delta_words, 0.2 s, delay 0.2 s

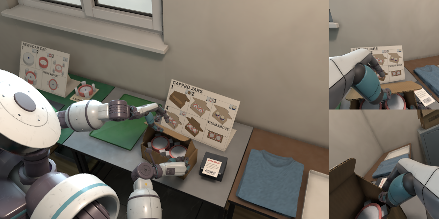R 69 1229 957, 40 49 77, 91 -10 -41, 0, tips 23 46 153, 25 65 155, 8 55 81. L -34 1077 1053, 56 81 -16, -46 15 -87, 21, tips 23 -31 152, 22 -91 155, 8 -55 93. Base. Camera 1376, -2 68 73, 100 2 0

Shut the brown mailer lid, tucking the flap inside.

R down 1 tipaway 0t497508497i501493498m500500500 L left 2 up 20 away 2 cw 3 open 6t499506501i499500500m500500500 B500500500
